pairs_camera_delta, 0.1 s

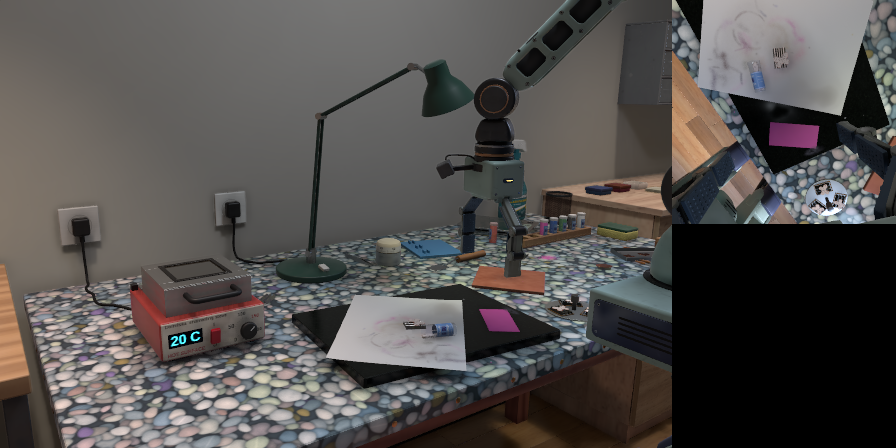R 264 69 1009, 1 97 22, -27 -21 94, 138. Base. Camera 1176, 0 -97 -22

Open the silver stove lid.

base forward=-3 left=+35 turn_left=+0.0
